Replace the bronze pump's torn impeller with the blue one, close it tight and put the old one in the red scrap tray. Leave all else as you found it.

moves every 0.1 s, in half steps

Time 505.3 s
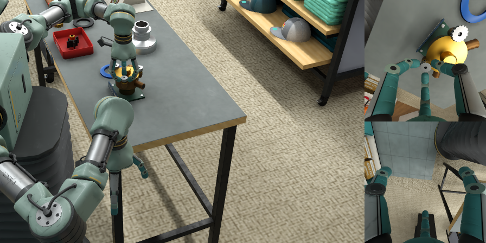C540 R466744471500600500497500600142t500418647i571541647m429541647e444705407 L458765621500600500479500598028t500522646i519489646m481489646e407721667

L497504498500396500500t500495500m504503500
L498502499500452500500i496502500
L498500499500530500500t500501500i496502500m504502500
L498500499500594500500t500497498i496502498m503502498
L498500499500634500500t500492497i492505496m508505496
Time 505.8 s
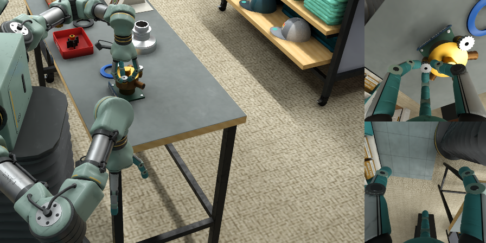C540 R466744471500600500497500600142t500418647i571541647m429541647e444705407 L458765621500600500468500595022t500521647i515491647m484491647e407722667

L498500499500650500500t500487495i488508493m513507493
L498498499501654498500t500488495
L498498499501654498500i488509493m513506493
L498498499501654498500
L498498499500654500500
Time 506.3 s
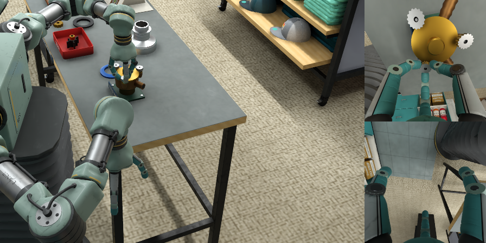C540 R466744471500600500497500600142t500418647i571541647m429541647e444705407 L458766621500600500577500564019t500518646i515491646m485491646e406718668

L498496499500656500500m512507494
L498496499500656500500
L499498497500654500500
L499498497500654500500
L499498497500654500500
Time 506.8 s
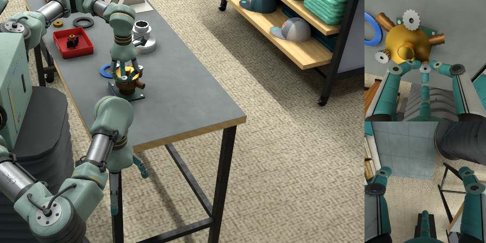C540 R466744471500600500497500600142t500418647i571541647m429541647e444705407 L458766621499600500591500458019t500518646i515491646m485491646e406714668

L499496497500656500500
L499498497500656500500i489512492
L499498497500656500500
L498496496500654500500
L498496496500654500500
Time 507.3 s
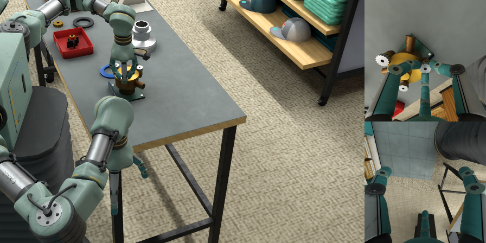C540 R466744471500600500497500600142t500418647i571541647m429541647e444705407 L458766621500600500501500400019t500518646i515491646m485491646e406712668

L498498496500654500500
L498498496500656500500
L498496496500656500500
L498496496500648500500
L498496496500604500500
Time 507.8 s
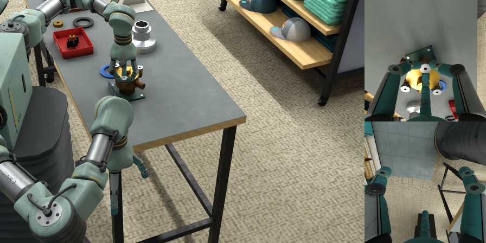C540 R466744471500600500497500600142t500418647i571541647m429541647e444705407 L458766621500600500411500454019t500518646i515491646m484492646e406710668

L498498496500556500500i489511493m514505493
hold
hold
hold
hold
L498496496t500495498i495506497m507503497
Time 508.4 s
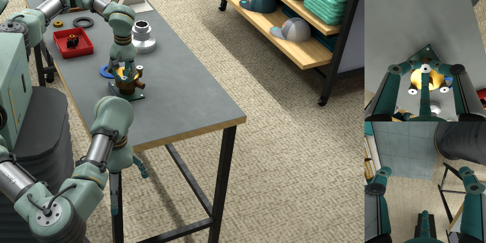C540 R466744471500600500497500600142t500418647i571541647m429541647e444705407 L458766621500600501405501468019t500518646i515491646m485491646e406709668

L498494496497492501500t500501500i499500500m500501500
L498492496497450501500t500502500i501499500m499499500
L497490498497402501500t500502500i502499500m498499500
L497492498499364502500
L498492499500350500500
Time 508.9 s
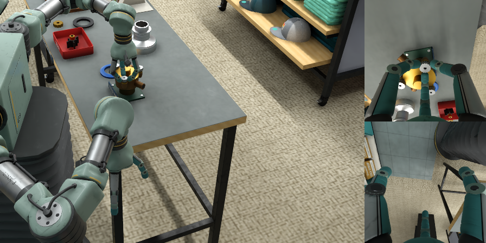C540 R466744471500600500497500600142t500418647i571541647m429541647e444705407 L458765621499600500436499423025t500521647i517490646m482489647e406710668

L498496499500346500500m500501499
L498498499500346500500
L498498499500346500500
L498498499500346500500
L498496499500346500500e503508499
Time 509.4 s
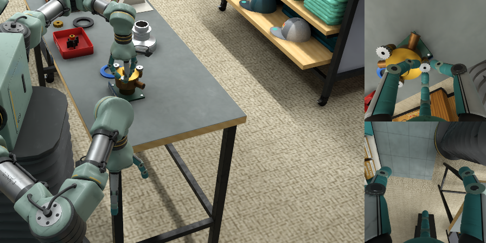C540 R467744471500600500497500600142t500418647i571541647m429541647e444705407 L458764621500600500531500405025t500521647i517490646m482490646e406713668

L497498498500344500500m499499500
L497496498500344500500i500499500
L497498498500346500500
L498498499500346500500
L498498499500346500500
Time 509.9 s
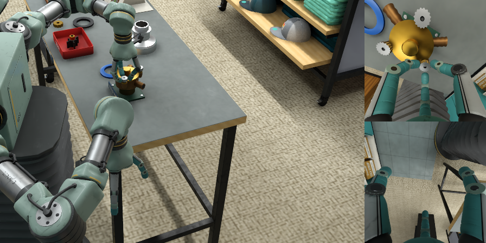C540 R466744471500600500497500600142t500418647i571541647m429541647e444705407 L458764621500600499600500498026t500521647i518489646m481489646e406715668

L498498499500346500500
L498496499500346500500
L498498499500346500500t500501500i501500500
L498498499500344500500
L498498499500344500500
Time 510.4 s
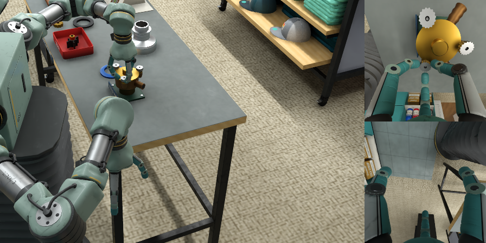C540 R466744471500600500497500600142t500418647i571541647m429541647e444705407 L458764621500600500555500584027t500521647i518489646m481489646e407719667

L498496499500346500500
L498496499500346500500
L498498499500346500500
L497500498499346502500
L497500498500346500500
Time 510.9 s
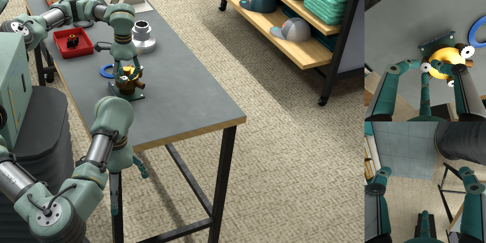C540 R466744471500600500497500600142t500418647i571541647m429541647e444705407 L458765621500600500439500579027t500522647i518489647m481489646e407723666

L498502499500346500500
L498504499500354500500
L498502499500396500500
L498500499500444500500
hold
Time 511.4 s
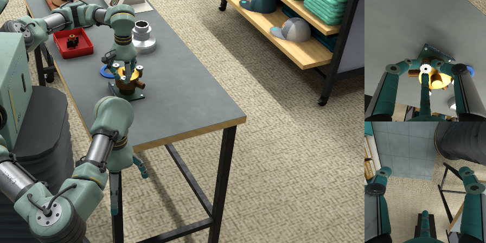C540 R467744471500600500497500600142t500418647i571541647m429541647e444705407 L458765621500600500401500513027t500522647i518489647m481489646e408729665

hold
hold
Lt500496500i497502500m503502500
L498500499500508500500t500495500i496503500
L498500499500550500500t500495500m504502500
L498500499500598500500t500501500i496503500m499500500
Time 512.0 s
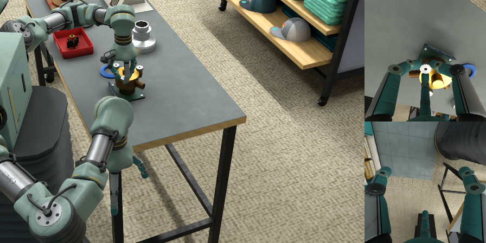C540 R466744471500600500497500600142t500418647i571541647m429541647e444705407 L458765621499600500402499518022t500519647i516491647m483490647e408729665

L498498499501634498500t500498499i499501499m501501499
L498498499500648500500t500493497i494504497m507504497
L498498499500654500500t500488495i490507494m512506494
L497498501500654500500t500485493i486509492m516508492
L498498499500654500500
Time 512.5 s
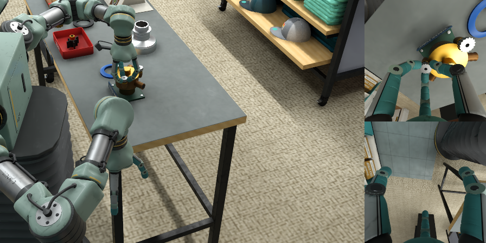C540 R466744471500600500497500600142t500418647i571541647m429541647e444705407 L458766621499600500476500597019t500518647i514491646m485490646e407722667

L498496499500654500500m513509493
L499496497500654500500t500487494i486509492
L499496497500656500500
L499496497500656500500
L499496497500656500500
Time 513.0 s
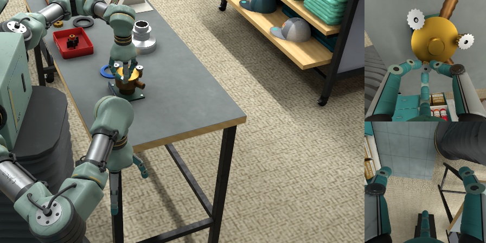C540 R466744471500600500497500600142t500418647i571541647m429541647e444705407 L457766621499600500578500563019t500518646i515491646m485490646e407718667

L499496497500654500500
L499496497500654500500
L499496497498654499500
L499496497498654499500
L498496496500654500500
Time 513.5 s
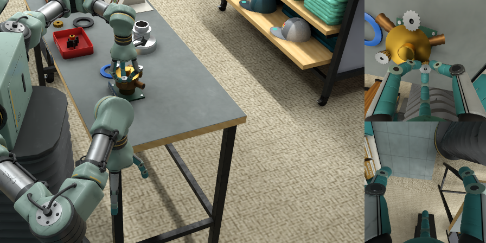C540 R467744471500600500497500600142t500418647i571541647m429541647e444705407 L458766621499600500595500468019t500518646i514491646m485490646e406714668

L499496495500656500500
L499498495500656500500i489514492m513509493
L498498496499656502500
L498496496500656500500
L498496496500656500500
